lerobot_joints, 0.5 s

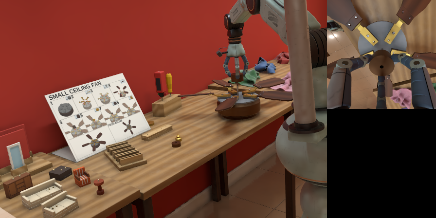R joints 37 57 51 3 68 15, 535 -402 200, -1 1 -100, 61 -79 -1, 50, tips 0 -32 146, 29 16 146, -29 17 146. Torso joints 314. Base. Camera -493 1152 617, 68 -68 -29, -73 -68 -11
{"j1.pos": 36.7, "j2.pos": 57.4, "j3.pos": 51.3, "j4.pos": 3.0, "j5.pos": 68.1, "j6.pos": 14.9, "grip.pos": 35, "thumb_x.pos": 0.0, "thumb_y.pos": -32.1, "thumb_z.pos": 146.2, "index_x.pos": 28.7, "index_y.pos": 16.3, "index_z.pos": 145.8, "middle_x.pos": -29.4, "middle_y.pos": 16.7, "middle_z.pos": 145.9, "t1.pos": 313.7, "forward.pos": 0.0, "left.pos": 0.0, "turn_left.pos": 0.0}

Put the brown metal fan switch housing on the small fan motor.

{"j1.pos": 36.6, "j2.pos": 58.8, "j3.pos": 49.8, "j4.pos": 3.1, "j5.pos": 68.9, "j6.pos": 14.9, "grip.pos": 25, "thumb_x.pos": 0.0, "thumb_y.pos": -25.8, "thumb_z.pos": 145.1, "index_x.pos": 20.5, "index_y.pos": 12.3, "index_z.pos": 143.8, "middle_x.pos": -19.4, "middle_y.pos": 10.7, "middle_z.pos": 142.9, "t1.pos": 313.7, "forward.pos": -0.1, "left.pos": 0.0, "turn_left.pos": 0.0}
